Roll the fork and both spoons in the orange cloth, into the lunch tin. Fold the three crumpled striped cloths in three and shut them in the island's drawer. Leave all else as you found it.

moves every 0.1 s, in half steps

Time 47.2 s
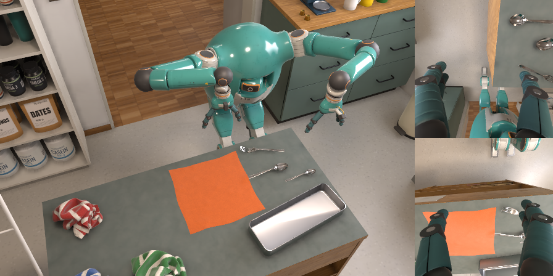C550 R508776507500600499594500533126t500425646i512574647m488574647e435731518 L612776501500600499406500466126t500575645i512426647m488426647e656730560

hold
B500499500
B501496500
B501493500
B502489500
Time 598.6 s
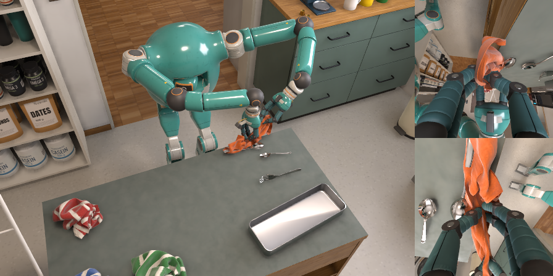C550 R539805512498600500436499577000t500491647i512505647m488504647e466751513 L556796527437571469546501411000t500507645i512499647m488499647e603737619

R529486533 L525496522
R529486533 L524498520
L522498518
hold
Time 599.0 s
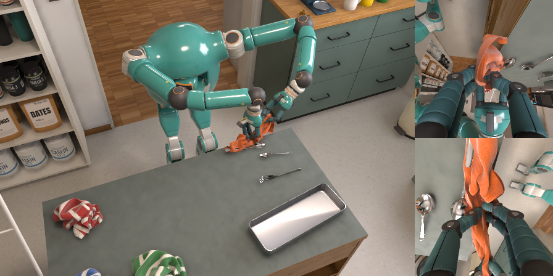C550 R541805513498600500436499577000t500491647i512505647m488504647e467751515 L558796529437571469546501411000t500507645i512499647m488499647e602737620

hold
hold
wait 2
R524486530 L520496517
R527486534 L522496520
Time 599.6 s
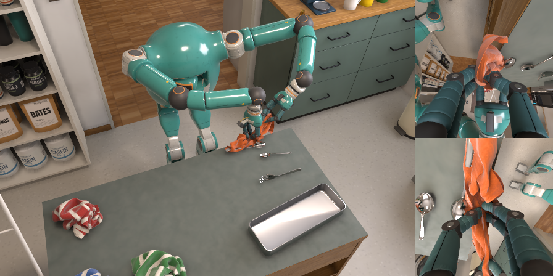C550 R541805513498600500436499577000t500491647i512505647m488504647e468751515 L558796529437571469546501411000t500507645i512499647m488499647e602736621

R529486535 L525496524
R531486535 L525498524
R529486533 L525498522
R527486534 L524496520
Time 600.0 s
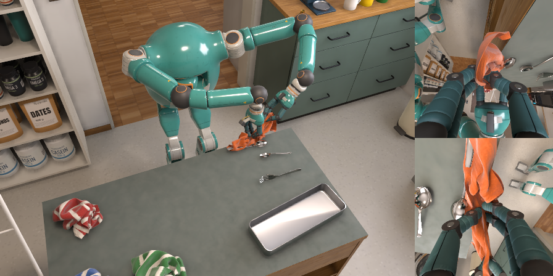C550 R543805515498600500436499577000t500491647i512505647m488504647e470751517 L560796531437571469546501411000t500507645i512499647m488499647e602736622

R524486530
hold
R521486526
hold
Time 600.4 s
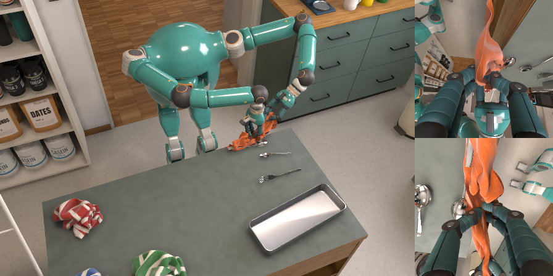C550 R543805515499600500436499577000t500491647i512505647m488504647e470751517 L561796531437571469546501411000t500507645i512499647m488499647e602736623

hold
hold
hold
hold
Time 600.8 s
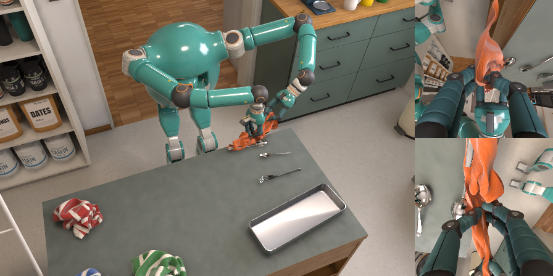C550 R544805516499600500436499577000t500491647i512505647m488504647e470751517 L561796531437571469546501411000t500507645i512499647m488499647e602736623

hold
hold
hold
hold
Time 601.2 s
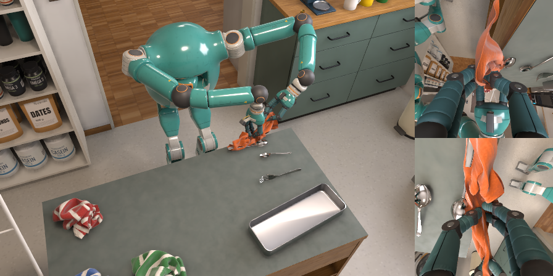C550 R544805516499600500436499577000t500491647i512505647m488504647e470751517 L561796531437571469546501411000t500507645i512499647m488499647e602736623

hold
hold
hold
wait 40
R522486528 L520496517
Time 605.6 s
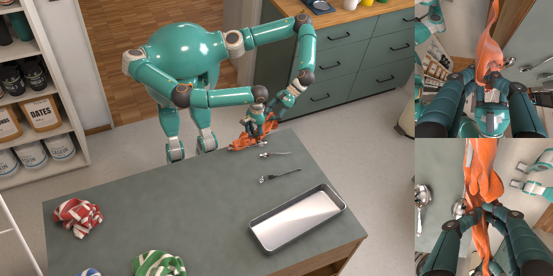C550 R544805516499600500436499577000t500491647i512505647m488504647e470751517 L561796531437571469546501411000t500507645i512499647m488499647e602736623

R526486532 L522496518
R526486532503498495500 L522498520
R526486532 L522498520
R526484532 L522496518
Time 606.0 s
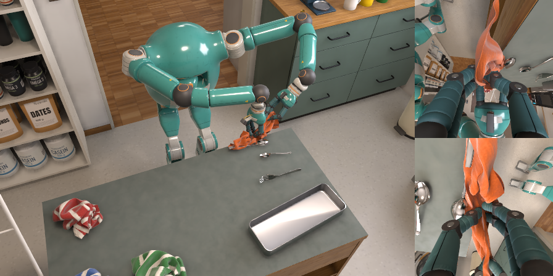C550 R545805517498600500437499577000t500491647i512505647m488504647e472751519 L562796533437571469546501411000t500507645i512499647m488499647e602735624

R526484532 L524496518
R526486532 L524496518
R526486530 L522498518
R524484528
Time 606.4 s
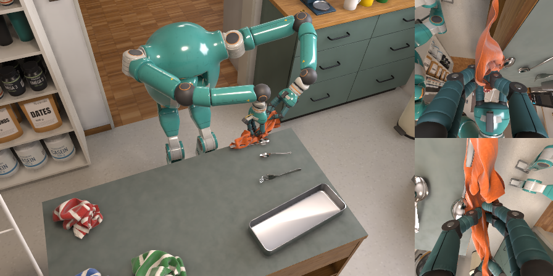C550 R546805518498600500437499577000t500491647i512505647m488504647e473751520 L563796533437571469546501411000t500507645i512499647m488499647e602735625

L517496515
L515496515
hold
hold
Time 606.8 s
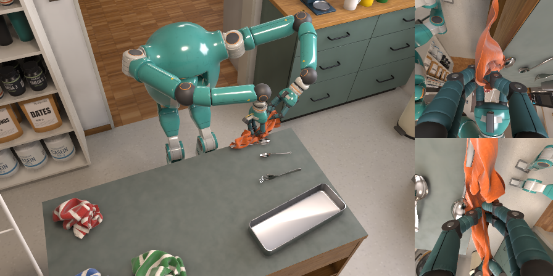C550 R546804518498600500437499577000t500491647i512505647m488504647e473751521 L564796534437571469546501411000t500507645i512499647m488499647e601735625

hold
R519486525
Re501488504
R521486526 L517498515
R526484528 L520496517
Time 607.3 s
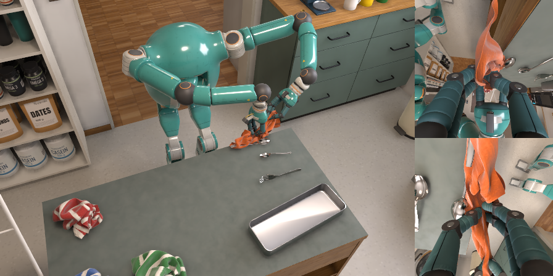C550 R547804518498600500437499577000t500491647i512505647m488504647e473750521 L564796534437571469546501411000t500507645i512499647m488499647e601735625

R528484531 L524496520
R529486533 L525498522
R526486532 L522498520
hold
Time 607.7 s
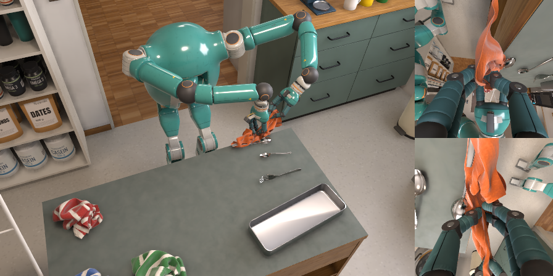C550 R548804519498600500437499578000t500491647i512505647m488504647e475750523 L565796535437571469546501411000t500507645i512499647m488499647e601735627

hold
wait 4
R524484528 L520496517
R528484531 L524496518
R529486533 L526498519
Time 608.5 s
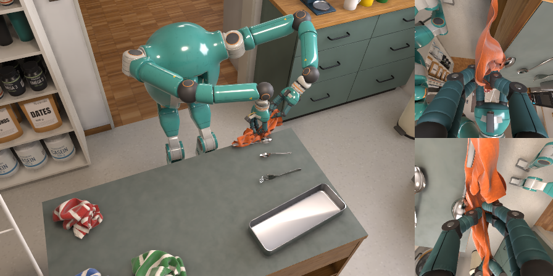C550 R549804520498600500437499577000t500491647i512505647m488504647e476750524 L566796536437571469546501411000t500507645i512499647m488499647e601735627

R528486531 L524498520
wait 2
L515498513
R519486525
hold
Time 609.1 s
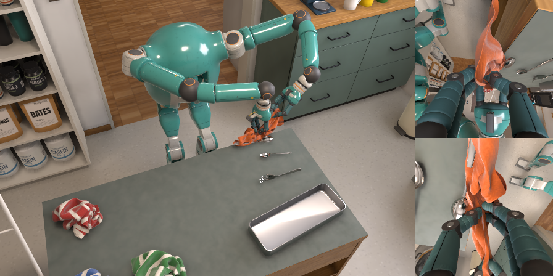C550 R550804521498600500437499577000t500491647i512505647m488504647e477750525 L568796537437571469546501411000t500507645i512499647m488499647e601735628

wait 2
L515496513
R524486528 L520496517
R526484532 L522496518
R529484533 L524498520
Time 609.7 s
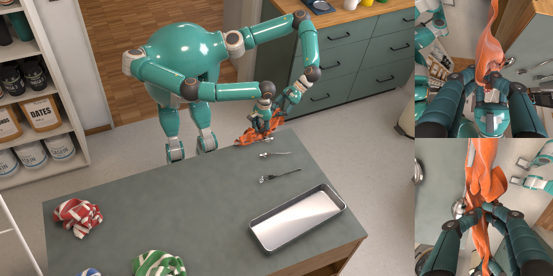C550 R552804522498600500437499577000t500491647i512505647m488504647e478750526 L569796538437571469546501411000t500507645i512499647m488499647e601734628

R528486531 L522498520
L520496517
hold
hold
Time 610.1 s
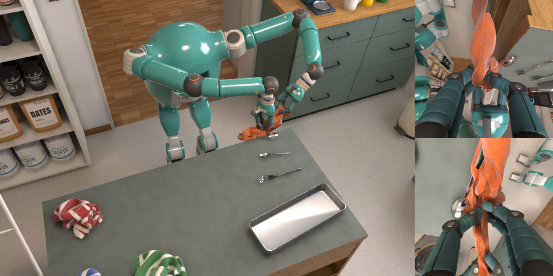C550 R556803527500600501435499576000t500493646i512504647m488504646e481749530 L572796541437571468546501411000t500507645i512499647m488499647e600734630

hold
hold
hold
hold
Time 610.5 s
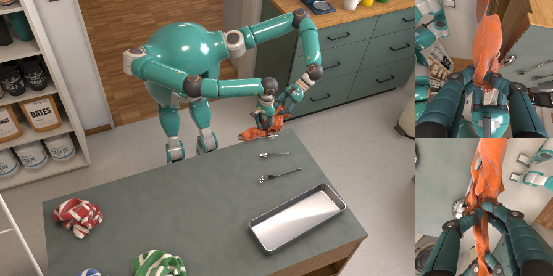C550 R555803526501600502435499576000t500493646i512504647m488504646e480749529 L572796540437571469546501411000t500507645i512499647m488499647e600734630

hold
L500500500
hold
hold
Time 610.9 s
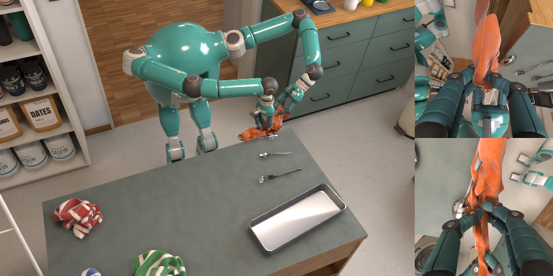C550 R555803526501600502435499576000t500493646i512504647m488504646e480749529 L571796540437571469546501411000t500507645i512499647m488499647e600734630

hold
hold
hold
hold
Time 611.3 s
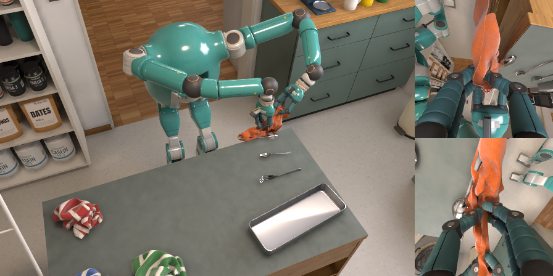C550 R555803526501600502435499576000t500493646i512504647m488504646e480749529 L571796540437571469546501411000t500507645i512499647m488499647e600734630

hold
hold
hold
hold
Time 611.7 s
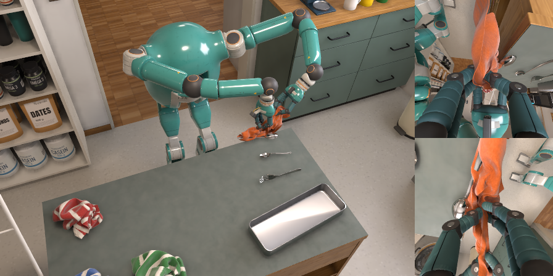C550 R555803526501600502435499576000t500493646i512504647m488504646e480749529 L571796540437571469546501411000t500507645i512499647m488499647e600734630

R502496487500506500500 L504494491500502498500
R504494479500510500500 L508490480502504498500
R506492476498512500500 L510490476502506498500
R506494476498514502500 L510490476502506498500
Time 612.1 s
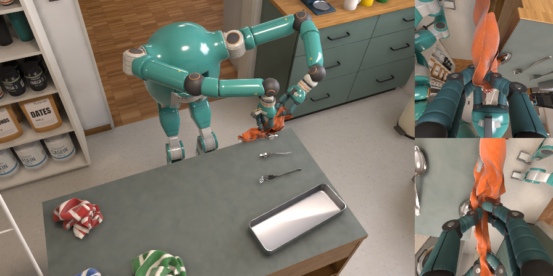C550 R556801523501600501441500581000t500493646i512504647m488504646e481748531 L573794536437572471543501410000t500507645i512499647m488499647e601735626

R506494476498514502500 L508490476499506496500
R506494478498514500500 L508490476499506496500
R506496478498512500500 L508490476502506498500
R504498479500510500500e527500558 L508492476502504498500
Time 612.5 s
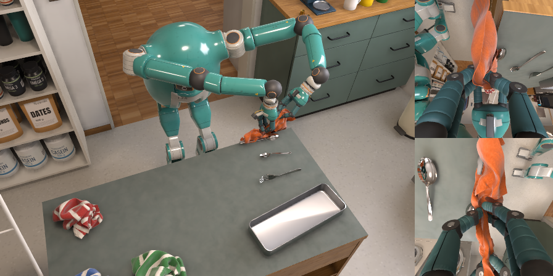C550 R558800518500600501449499586000t500493646i512505647m488503646e486748539 L574792531437573473539500408000t500507645i512499647m488498647e602737620

R501498485e521498545 L506492476502504498500
R499498494498504500500e508500521 L504492477502504498500
R499500496498502500500e503498507
R500502498e500500502 L501500496
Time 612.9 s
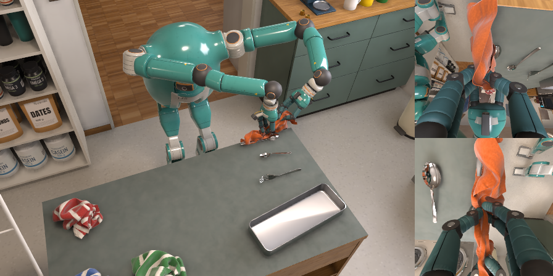C550 R558800517501600501451500587000t500493646i512504647m488503646e489748546 L575791527438574475538500407000t500507645i512499647m488498647e603738615

hold
hold
hold
hold
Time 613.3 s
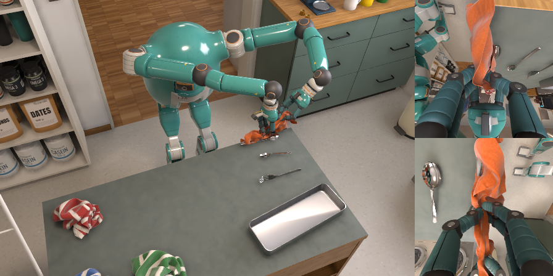C550 R558800517500600500451500587000t500493646i512504647m488503646e489748546 L575791527438574475538500407000t500507645i512499647m488498647e603738615

hold
hold
hold
hold
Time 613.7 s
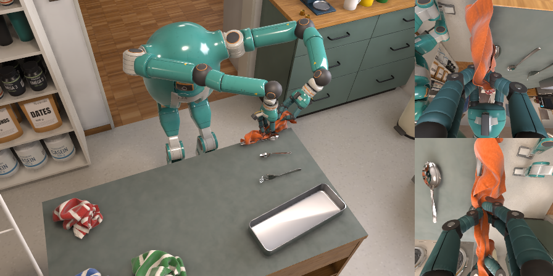C550 R558800517500600500451500587000t500493646i512504647m488503646e489748546 L575791527438574475538500407000t500507645i512499647m488498647e603738615

hold
hold
hold
hold
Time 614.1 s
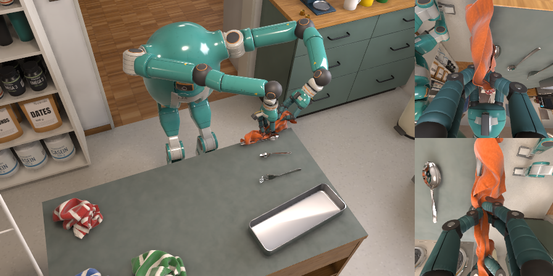C550 R558800517500600500451500587000t500493646i512504647m488503646e489748546 L575791527438574475538500407000t500507645i512499647m488498647e603738615

hold
R502498491499504496500e476504450 L500496492500500498500
R499498486498506492500 L499496484501502496500
R496500480500508490500 L496496480
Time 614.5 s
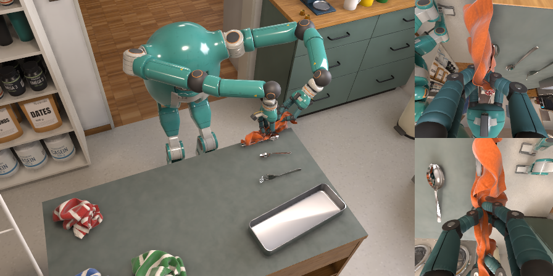C550 R558800515504600499454502589000t500493646i512504647m488503646e484749536 L575790525439575476537500407000t500507645i512499647m488498647e603738614

R496502480500510488500 L496494478501504496500
R494500481500512488500 L498492478501504496500
R494500479499512486500 L493494477501502496500
R493500477497512486500 L491494475501502496500
